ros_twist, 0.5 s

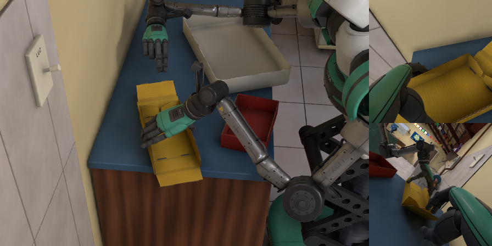R 603 -207 86, -1 55 -83, -3 83 55, 34, tips 15 22 124, 23 72 125, 6 72 125, -10 40 66, -22 39 59. L 581 46 42, 5 -34 -94, -98 -19 2, 96, tips 16 20 118, 21 -114 119, 4 -114 120, -12 -121 112, -31 -125 83. Base. Camera 554 1113 981, -1 -76 -65, -100 2 -1

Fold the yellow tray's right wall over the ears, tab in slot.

right_twist: {linear: {x: -0.015, y: -0.045, z: -0.027}, angular: {x: 0.45, y: 0.02, z: -0.06}}
right_gripper: {position: 0.035}
right_thumb: {thumb_x: 0.000, thumb_y: 0.000, thumb_z: 0.000}
right_index: {index_x: 0.000, index_y: 0.000, index_z: 0.000}
right_middle: {middle_x: 0.000, middle_y: 0.002, middle_z: 0.000}
right_ring: {ring_x: 0.000, ring_y: 0.000, ring_z: 0.000}
right_little: {little_x: 0.000, little_y: 0.000, little_z: 0.000}
left_twist: {linear: {x: 0.000, y: 0.000, z: 0.000}, angular: {x: 0.00, y: 0.00, z: 0.00}}
left_gripper: {position: 0.096}
left_thumb: {thumb_x: 0.000, thumb_y: -0.008, thumb_z: 0.004}
left_index: {index_x: 0.001, index_y: 0.005, index_z: 0.003}
left_middle: {middle_x: 0.000, middle_y: 0.005, middle_z: 0.003}
left_ring: {ring_x: 0.000, ring_y: 0.005, ring_z: 0.003}
left_little: {little_x: 0.000, little_y: 0.002, little_z: 0.002}
cmd_vel: {linear: {x: 0.000, y: 0.000}, angular: {z: 0.000}}
